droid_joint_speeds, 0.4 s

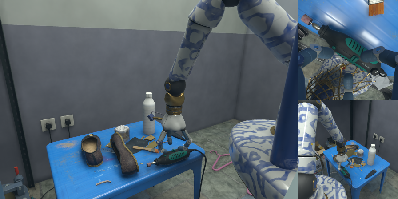R joints -83 41 -22 120 36 25 90, 234 352 66, 0 1 -100, 54 -84 -1, 49, tips 0 -36 139, 27 15 133, -27 16 133. Torso joints 305. Camera -418 483 464, 96 -6 -29, -6 -100 0

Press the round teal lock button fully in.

[-0.27, -0.33, -0.32, 0.02, -0.26, 0.34, 0.23, 0.68, 0.000, 0.013, -0.016, 0.000, 0.000, 0.000, 0.000, 0.000, 0.000, 0.001]
